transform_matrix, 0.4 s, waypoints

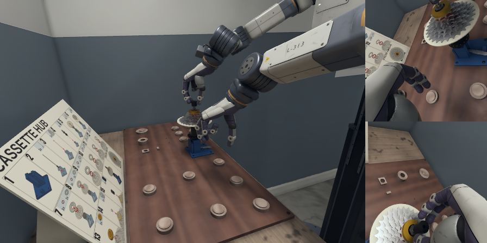R 539 14 1043, 1 -1 -100, 85 -53 1, 23, tips 15 27 124, 24 65 125, 7 65 125, -10 41 60, -21 40 54. L 462 178 963, 0 0 -100, -91 42 0, 61, tips 15 -8 124, 24 -85 125, 6 -85 125, -10 -40 66, -21 -39 60. Base. Camera 488 693 1210, 13 -93 -34, -99 -13 -5
right matrix: 0.528 0.849 0.011 0.539 0.849 -0.528 -0.008 0.014 -0.001 0.013 -1.000 1.043; gripper: 0.023; thumb: 0.015 0.027 0.124; index: 0.024 0.065 0.125; middle: 0.007 0.065 0.125; ring: -0.010 0.041 0.060; little: -0.021 0.040 0.054
left matrix: -0.422 -0.907 -0.002 0.462 -0.907 0.422 0.003 0.178 -0.002 0.003 -1.000 0.963; gripper: 0.061; thumb: 0.015 -0.008 0.124; index: 0.024 -0.085 0.125; middle: 0.006 -0.085 0.125; ring: -0.010 -0.040 0.066; little: -0.021 -0.039 0.060
base: 0.000 0.000 0.000

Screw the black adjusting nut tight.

right matrix: 0.097 0.995 0.013 0.538 0.995 -0.097 -0.004 0.014 -0.003 0.014 -1.000 1.043; gripper: 0.024; index: 0.024 0.066 0.125; middle: 0.007 0.066 0.125; ring: -0.010 0.040 0.064; little: -0.021 0.039 0.059
left gripper: 0.062; index: 0.023 -0.085 0.125; middle: 0.006 -0.085 0.126; ring: -0.010 -0.041 0.065
